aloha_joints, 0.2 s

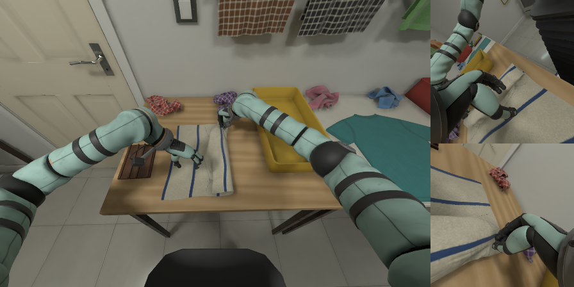R joints 70 25 -51 61 72 -64 27, 650 -37 43, 0 0 -100, 82 58 0, 4, tips 13 30 105, 18 46 105, 3 48 105. L joints 51 51 -42 115 109 -84 -3, 414 89 99, 0 -1 -100, -1 100 -1, 44, tips 12 -11 104, 18 -67 106, 3 -67 105. Torso joints 226. Base. Head 0 43. Camera 151 1 543, 62 0 -78, 0 -100 0
[0.896, 0.882, -0.725, 2.015, 1.905, -1.459, -0.058, 0.54, 0.012, -0.011, 0.104, 0.018, -0.067, 0.106, 0.003, -0.067, 0.105, 1.215, 0.434, -0.887, 1.073, 1.259, -1.115, 0.465, 0.05, 0.013, 0.030, 0.105, 0.018, 0.046, 0.105, 0.003, 0.048, 0.105, 0.226, 0.000, 0.000, 0.000, -0.001, 0.750]

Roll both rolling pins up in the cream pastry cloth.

[0.896, 0.882, -0.725, 2.013, 1.906, -1.459, -0.060, 0.54, 0.013, -0.011, 0.104, 0.018, -0.067, 0.106, 0.003, -0.067, 0.105, 1.242, 0.387, -0.887, 0.991, 1.257, -1.092, 0.432, 0.06, 0.013, 0.030, 0.105, 0.017, 0.048, 0.105, 0.003, 0.047, 0.105, 0.226, 0.000, 0.000, 0.000, 0.000, 0.750]
